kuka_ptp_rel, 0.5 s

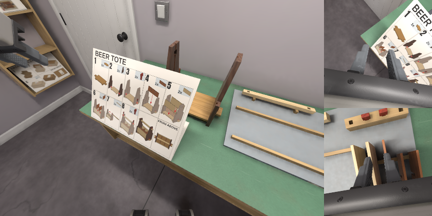R joints 116 115 -101 73 -96 71 -15, 243 -750 145, 43 -21 -88, -46 -89 0, 23. L joints 119 80 -85 134 -98 93 62, 391 312 317, 61 11 -79, 18 -98 0, 36. Torso joints 466. Base. Head 0 49. Camera 118 0 456, 66 0 -75, 0 -100 0

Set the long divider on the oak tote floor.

R: PTP_REL {A1 -0.13, A2 -1.69, A3 -0.93, A4 -4.55, A5 1.16, A6 -0.69, A7 -2.05}
R: GRIP(23.7)
L: PTP_REL {A1 -0.01, A2 -0.08, A3 -0.02, A4 -0.03, A5 -0.02, A6 0.01, A7 0.04}
